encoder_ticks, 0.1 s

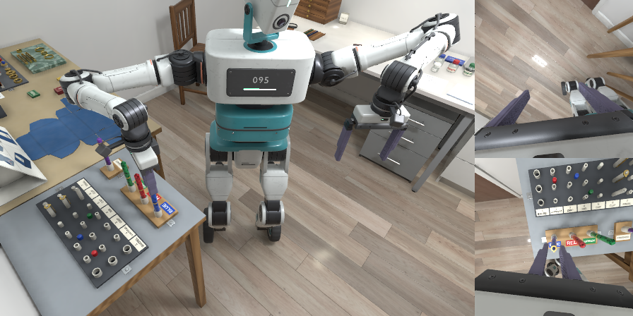R joints 81 73 -69 121 -86 101 -72, 371 -327 163, 0 0 -100, -86 -50 -1, 29. L joints -17 120 34 126 121 -84 48, 327 295 242, 0 0 -100, 0 -100 0, 128. Torso joints 345. Base. Camera 919 -120 831, -70 6 -71, 4 100 4
2969,2879,1259,3426,1068,3200,1226,29,1854,3408,2435,3486,3423,1090,2594,128,345,0,0,2048

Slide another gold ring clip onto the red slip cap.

2969,2879,1259,3426,1068,3200,1226,29,1854,3408,2435,3486,3423,1090,2594,128,345,0,0,2048
